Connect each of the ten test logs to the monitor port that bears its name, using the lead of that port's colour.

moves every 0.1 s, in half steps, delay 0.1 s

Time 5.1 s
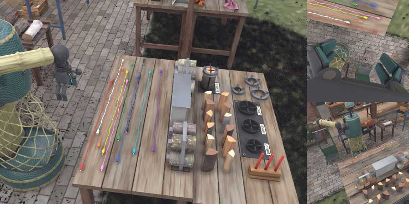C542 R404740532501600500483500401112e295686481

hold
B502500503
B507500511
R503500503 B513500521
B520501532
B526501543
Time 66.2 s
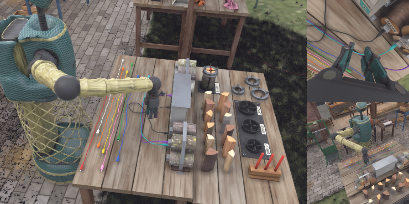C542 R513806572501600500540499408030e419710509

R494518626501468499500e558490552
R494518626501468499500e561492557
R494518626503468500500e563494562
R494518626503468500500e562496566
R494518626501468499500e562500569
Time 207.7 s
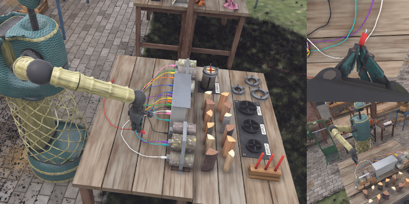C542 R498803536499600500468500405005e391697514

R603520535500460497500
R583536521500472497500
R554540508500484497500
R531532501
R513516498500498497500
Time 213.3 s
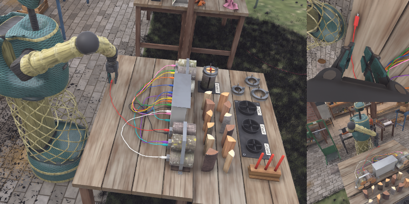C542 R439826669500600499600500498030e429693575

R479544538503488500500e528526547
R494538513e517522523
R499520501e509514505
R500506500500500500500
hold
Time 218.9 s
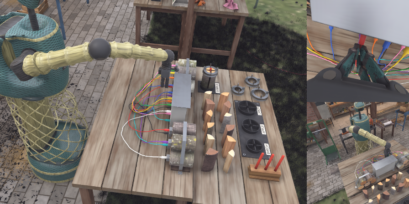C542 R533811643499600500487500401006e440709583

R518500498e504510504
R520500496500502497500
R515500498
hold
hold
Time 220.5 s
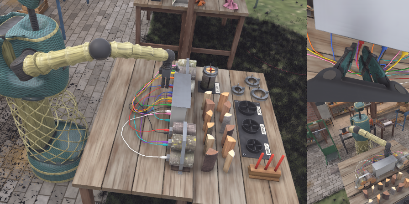C542 R533809643500600500486500401018e438706583

R445420507500500497540
R427412510499498489540
R411412512497498479536e419386473
R400416513496498475500e404380479
R396422512496496472500e396382490
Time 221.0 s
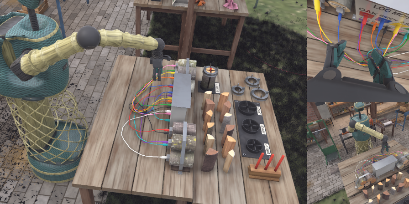C542 R515788645512599498487500401091e419679576

R397426513496496472500e388386502
R400428513497498473500e386396511
R410436511497498476500e393412517
R424448510496498480500e408430519
R448464507498498487500
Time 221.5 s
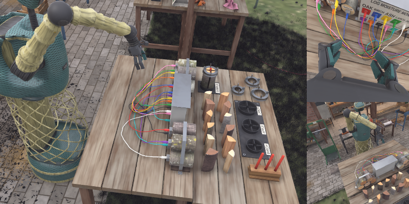C542 R489769647537593496490500401090e390653579

R466478505498498493500
R486490501
hold
R501500501
hold
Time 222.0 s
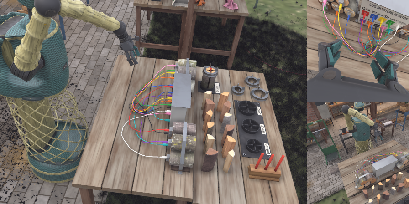C542 R482765648542591496491500400090e384649580

hold
hold
hold
hold
hold
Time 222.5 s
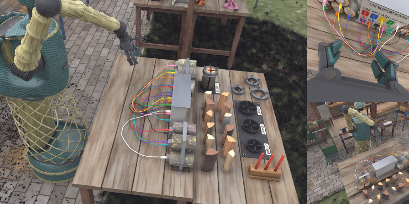C542 R482765648542591496491500400090e384649580

hold
hold
hold
hold
hold
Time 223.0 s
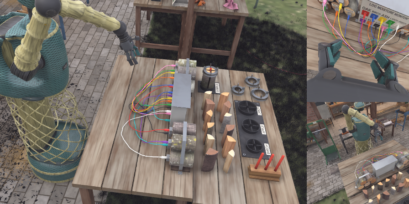C542 R482765648542591496491500400090e384649580

done
